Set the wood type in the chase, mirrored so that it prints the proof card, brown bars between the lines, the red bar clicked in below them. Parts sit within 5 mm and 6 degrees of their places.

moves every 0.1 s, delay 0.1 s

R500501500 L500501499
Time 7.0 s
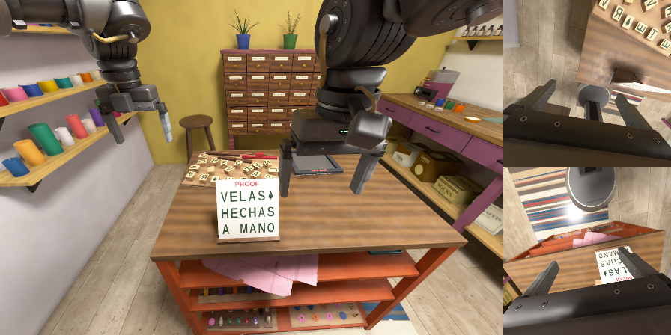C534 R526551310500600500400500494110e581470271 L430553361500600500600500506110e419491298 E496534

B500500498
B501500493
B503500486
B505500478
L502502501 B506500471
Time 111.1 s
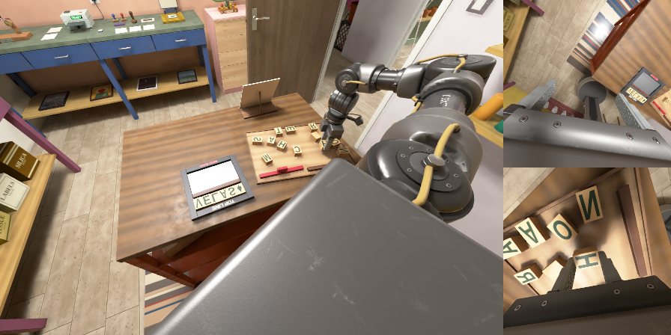C552 R577644397500600500498500400043e605554352 L360547295500600501573500568110e392486244 E457553

R483479494500498500500
R470489490500497500500
R460497487499497499500
R451501484499496500500
R448502482499496500500
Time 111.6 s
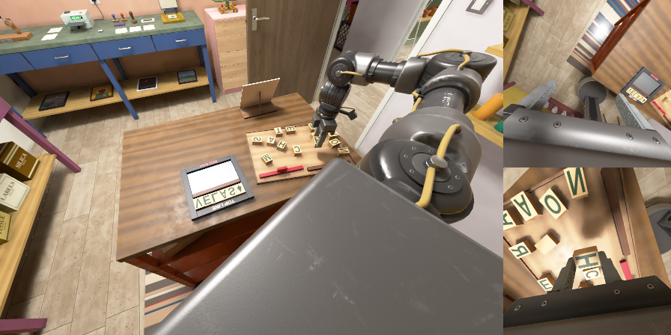C552 R560638391500600500504500400043e601553356 L360547295500600501573500568110e392486244 E457553

R446502481500495500500
R446501481500495500500
R446501481499495501500e476494517 Le499491486
R446502481499496501500
R446501481500496500500
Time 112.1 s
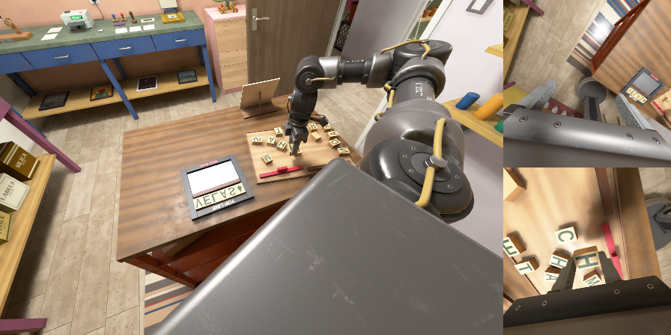C552 R532638381500600500512500401043e585551368 L360547295500600501573500568110e392486244 E457553

R446502480500495500500e462492517
R446501481499495500500e459490517
R447501481499495500500e456487515
R446501481500495500500e450487512
R446502481500495500500e449489509
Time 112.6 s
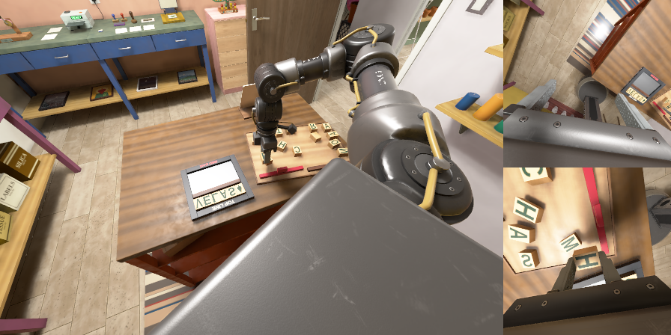C552 R505638370500600500521500402043e557547378 L360548295500600501573500568110e392487244 E457553

R446503481500496500500e449492506
R446503482500496501500
R446506481500495501500
R446507481499495500500
R445508481500495500500
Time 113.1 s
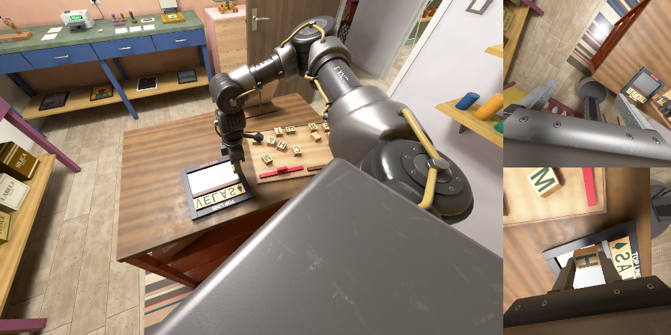C552 R477639360500600500529500404043e527547379 L360547295500600501573500568110e392486244 E457553

R445509481500496500500
R446509481500496500500e450502486
R448509482500495500500e454499485
R455508484500496501500e461498484
R464506487500497501500e471500486
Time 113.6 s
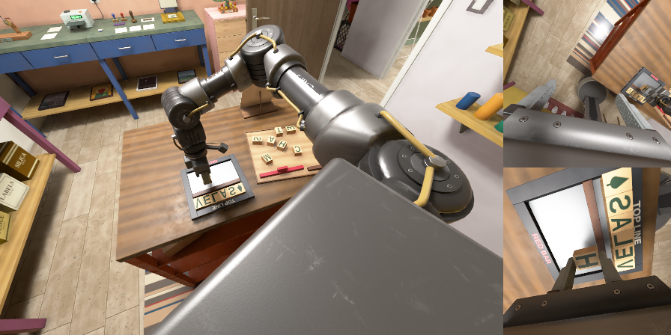C552 R450643350500600500536500407043e499549371 L360547295500600501573500568110e393486244 E457553

R476505492500498500500
R486504497500499500500
hold
R498502501
hold
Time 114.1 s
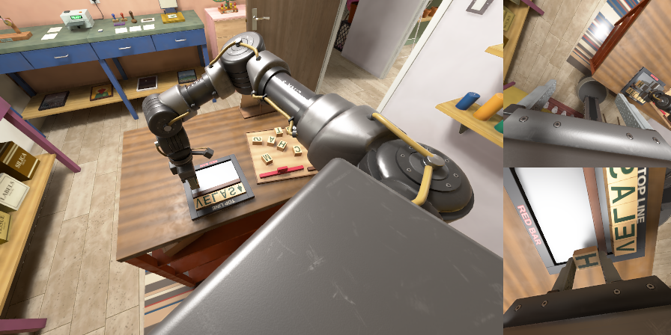C552 R443644348500600500538500407043e493550368 L360547295500600501573500568110e392486244 E457553

hold
hold
R498503501
R498505501
R498509501
R499511501
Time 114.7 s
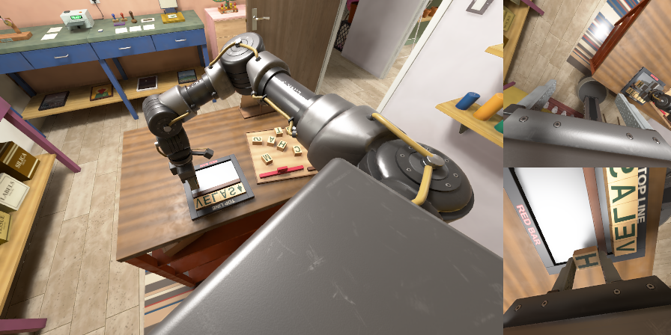C552 R443645347500600500538500407043e492551368 L360547295500600501573500568110e392486244 E457553

R498512500
R498512501
R498511501
R500510500
R501507497
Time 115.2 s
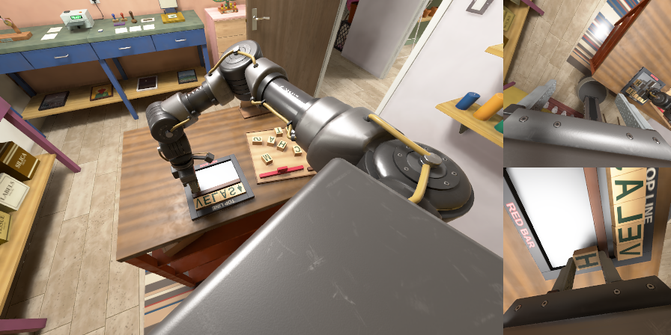C552 R443650347500600500538500408043e492555367 L360547295500600501573500568110e393486244 E457553

R501504495
R501502494
R501502494
R500502495
R499503496
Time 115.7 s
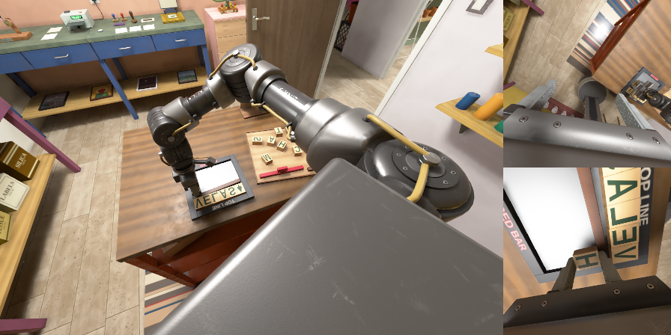C552 R444651344500600500538500407043e492556367 L360547295500600501573500568110e392486244 E457553

R499503497
R498503499
R498503500
hold
R499503500
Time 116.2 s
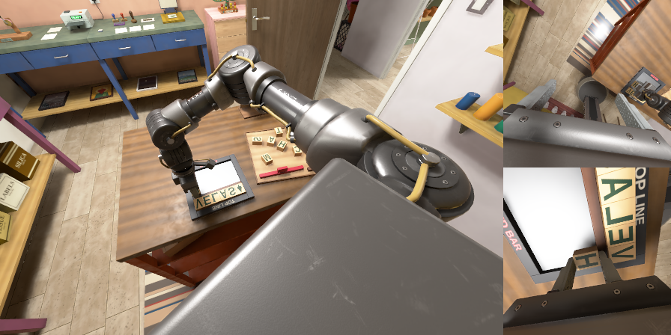C552 R444651343500600500538500407043e491556367 L360547295500600501573500568110e392486244 E457553

hold
hold
R499503501500500500510
R499502501500500500507
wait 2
R499497502
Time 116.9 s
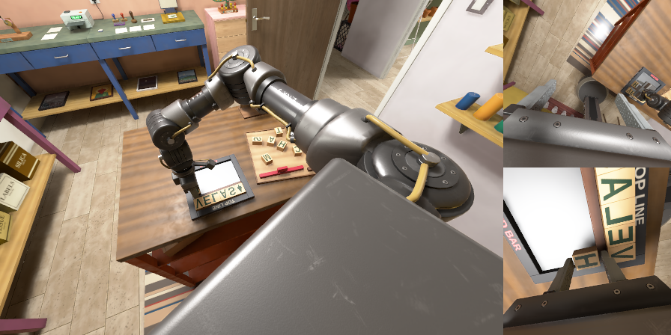C552 R444651343500600501538500407050e491556367 L360547295500600501573500568110e392486244 E457553

R499491502
R500483503499499500500
R503477504499498500500
R510480510500495500500e517478509
R518488518500492500500e525482512
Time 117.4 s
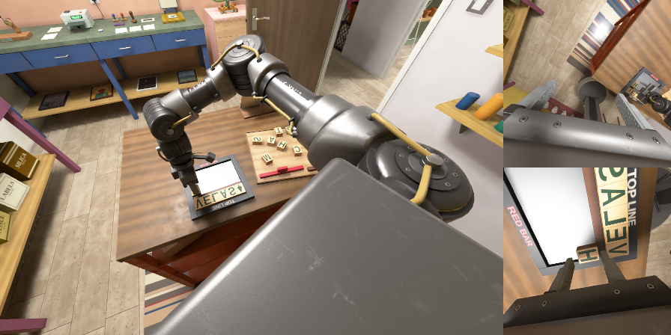C552 R446642345500600500541500409050e495550369 L360547295500600501573500568110e393486244 E457553

R528496527500489499500e536486517
R535501532500486499500e543490518
R540502536500484500500e549491517
R541502537500484500500e551490515
R541502537500484500500
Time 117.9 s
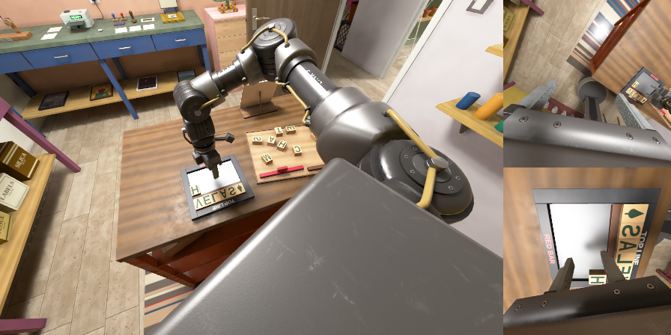C552 R465641360500600500562501422050e515546376 L360547295500600501573500568110e392486244 E457553

R541502537500484499500
R541502537500483499500
R540502537500483500500
R541502538500483500500
R541501538500484500500e549492499
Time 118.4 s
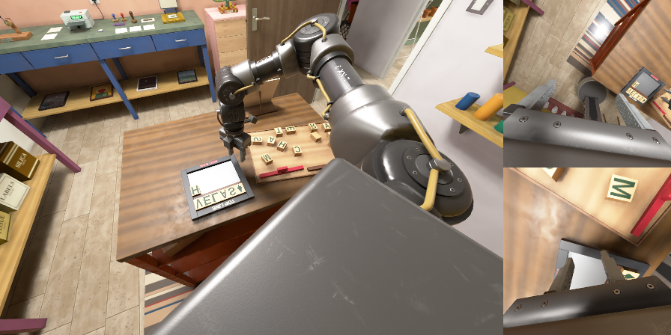C552 R487641379500600500583500444050e539545380 L360547295500600501573500568110e392486244 E457553

R541501537500484499500e544492497
R541502536500483499500e542493496
R541502537500483500500
R540503537500483500500e542501493
R542505538500483499500e539507493 Le501494487
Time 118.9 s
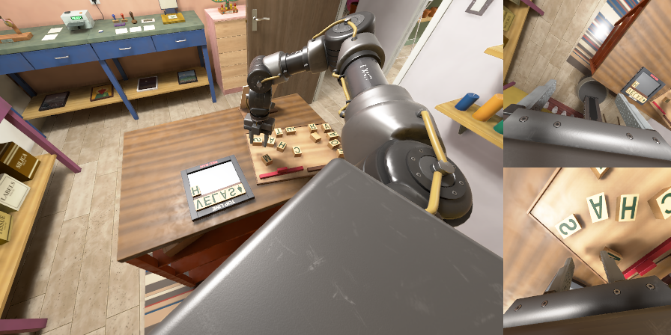C552 R511641400500600500597500474050e556543378 L360547295500600501573500568110e392486244 E457553

R542504538500484499500e533505493
R541504538500484500500
R541507536501483500500
R541507537501483500500e523505494
R539507536500484499500e517507497
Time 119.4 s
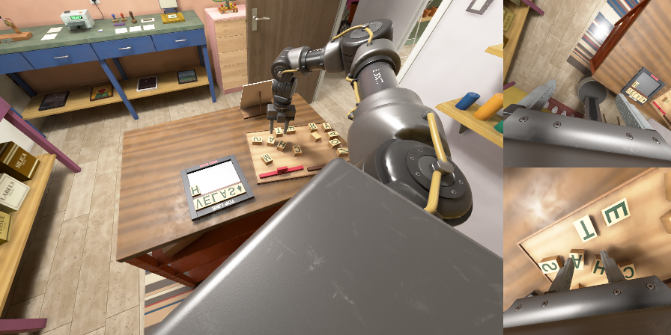C552 R532643417499600500600501501050e564548376 L360547295500600501573500568110e392486244 E457553

R534506532500487499500e513508498
R527505527500489500500
R518504518500492500500
R509503510501495499500
R503502505
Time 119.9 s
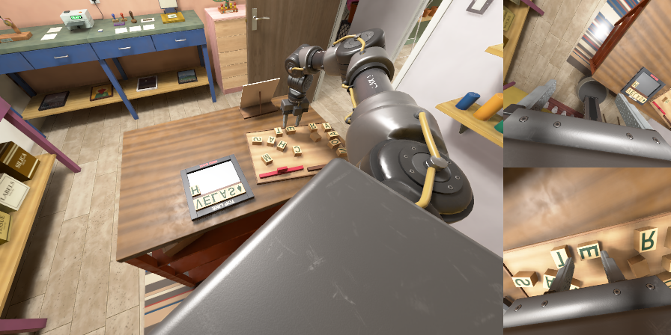C552 R544645427500600500598500519050e562552377 L360547295500600501573500568110e392486244 E457553

hold
hold
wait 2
R499504502
R500508502
R500514502
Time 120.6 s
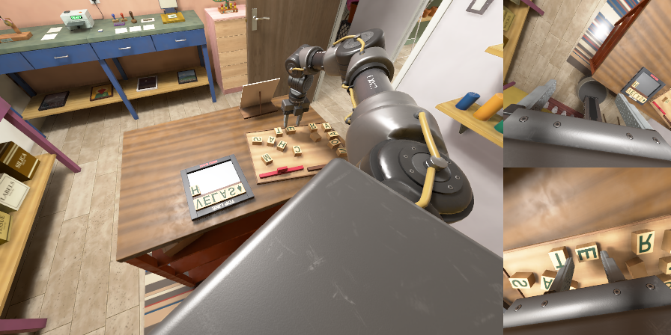C552 R545645427500600501598500519050e562552377 L360547295500600501573500568110e392486244 E457553

R500518502499501500500
R500516502
R499511503500500500487
hold
hold
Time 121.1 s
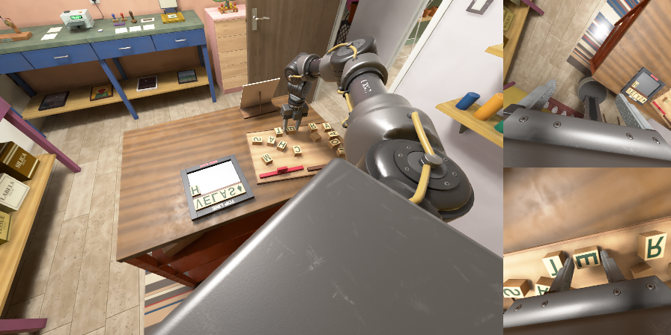C552 R544652427500600500598500518043e560556377 L360547295500600501573500568110e392486244 E457553

hold
hold
R500502502500500500492
R500501502
R500498502
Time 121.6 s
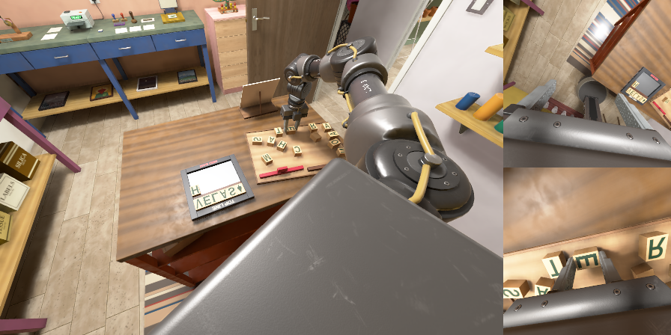C552 R545651427500600500598500518043e561556377 L360547295500600501573500568110e392486244 E457553

R500492502
R499482502
R498473500499499500500e522485494
R493473496499496500500e523483494
R486479490500492499500e521483493
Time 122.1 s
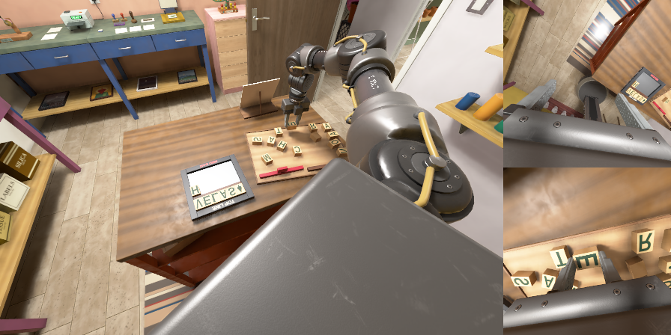C552 R544641426499600500598501521043e564551376 L360547295500600501573500568110e392486244 E457553

R475488481500487499500e522484493
R466496473499482500500
R460501467499478500500
R456502464499477500500
R455502463499476500500
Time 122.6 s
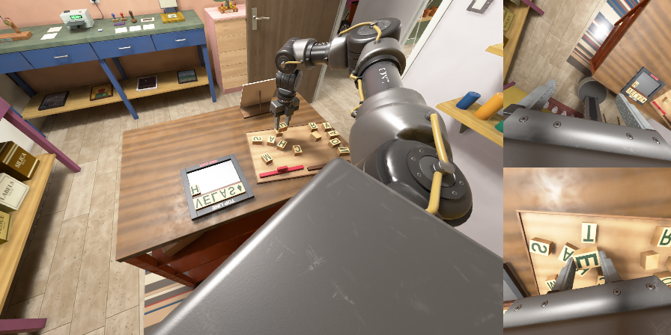C552 R526637411500600500586499551043e565546376 L360546295500600501573500568110e393486244 E457553

R455501463499476500500
R456502463499476500500e492492502
R455502463500476501500e487491502
R455502463499476501500 Le497490484
R456502462499475500500
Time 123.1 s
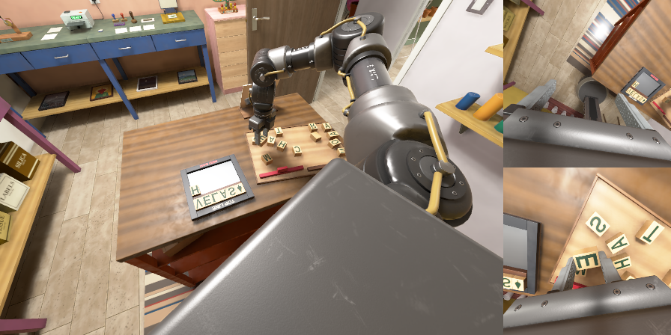C552 R503637392500600500556500583043e553543378 L360547295500600501573500568110e393486244 E457553

R454501462499475500500
R455503462500476500500
R455503463500476500500
R456505463500476500500
R455507462499476500500
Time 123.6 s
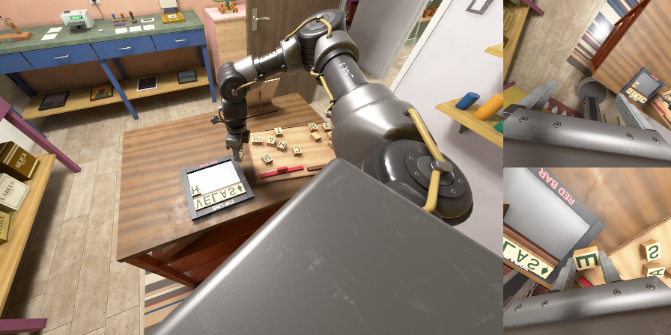C552 R478639369500600500510500600043e531544379 L360547295500600501573500568110e392486244 E457553

R455509463499476500500
R456510464500476500500
R457511465500477500500
R462510469500480500500
R470508475499484500500
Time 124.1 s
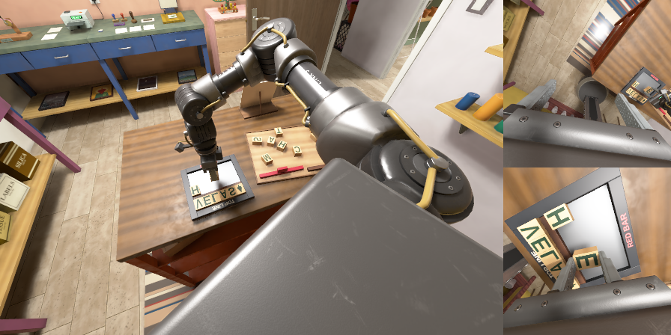C552 R458643352501600500472500596043e506547374 L360547295500600501573500568110e392486244 E457553

R480506484499489501500
R489504492500494501500
R495503498500497500500
R498502500
hold
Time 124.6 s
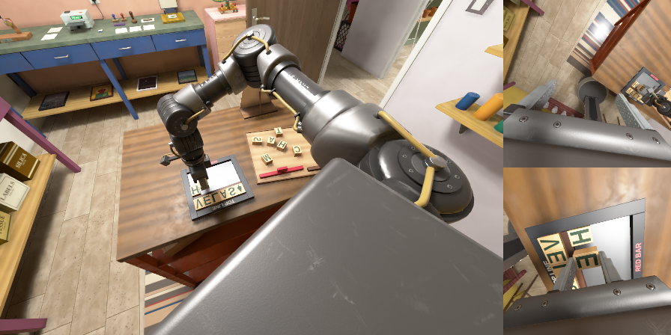C552 R452644347500600500461500592043e499548371 L360547295500600501573500568110e392486244 E457553

hold
hold
hold
R499503502
R498505501
R498508501
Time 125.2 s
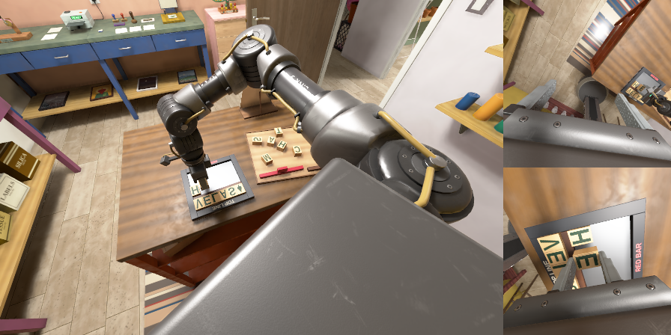C552 R452645347500600500462500592043e499549371 L360547295500600501573500568110e392486244 E457553

R498511501
R499512501
R499512500
R497511499
R496510497
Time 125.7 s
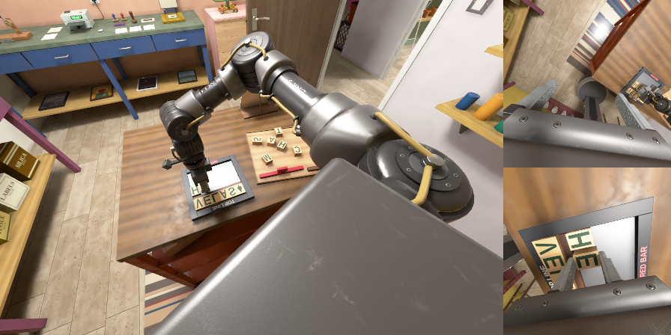C552 R452650347500600500462500592043e498552371 L360547295500600501573500568110e392486244 E457553

R496508497
R498506498
R499505500
hold
hold
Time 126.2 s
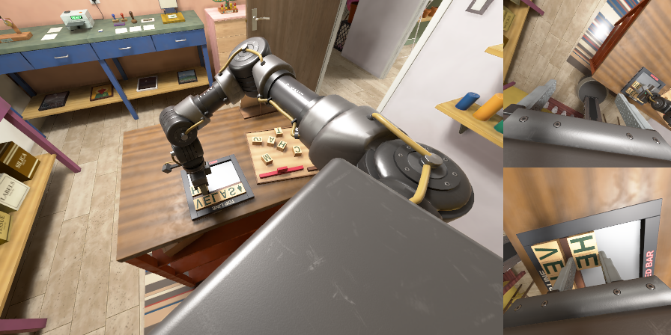C552 R451651346500600500461500592043e497554370 L360547295500600501573500568110e392486244 E457553

hold
R499503501500500500510
R499503501500500500507
hold
R499501502
R499497502
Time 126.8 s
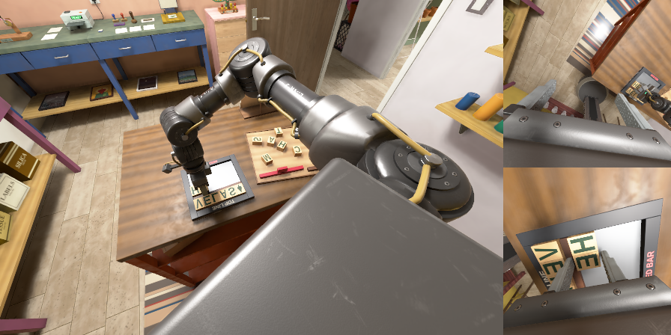C552 R452652346500600500461500592050e497554370 L360547295500600501573500568110e392486244 E457553

R499491502
R500483502
R504476503500501500500
R513480507
R521488513500502500500
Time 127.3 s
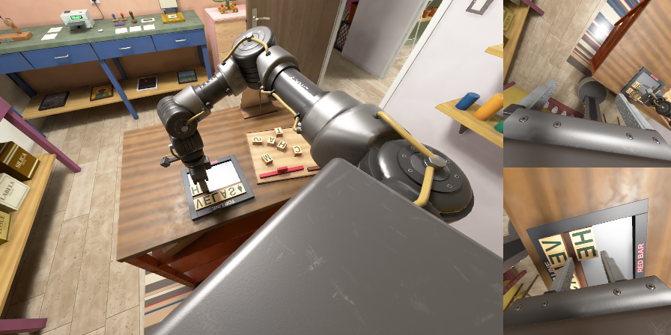C552 R454642347500600500462499593050e501547372 L360547295500600501573500568110e392486244 E457553

R533497519500503499500
R541501523499504499500
R546502525499504500500
R547502525500504500500
R547502525500504500500e558492508
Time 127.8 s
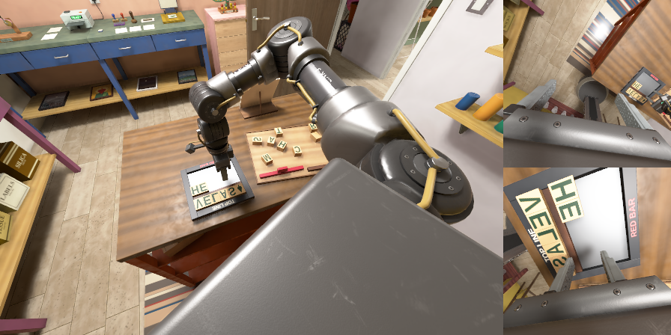C552 R476641358500600500468500595050e524546378 L360547295500600501573500568110e392486244 E457553

R547502525500504500500e558493504
R548501525500504499500
R548501526500504499500
R549502526500504499500
R549503526500504500500
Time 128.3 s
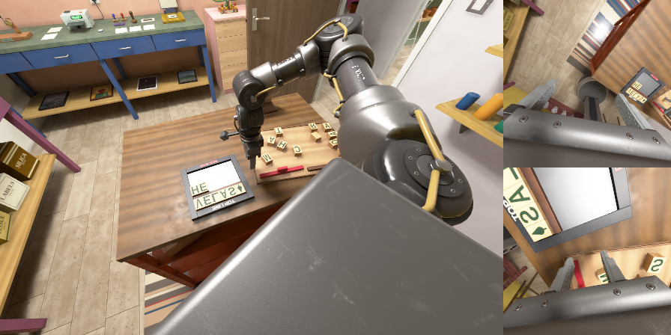C552 R501641371500600500475500597050e553546379 L360547295500600501573500568110e392486244 E457553

R548502526500504500500
R548503526500504500500
R547504525500504499500
R548506525500504499500e549502480
R548507526500504499500
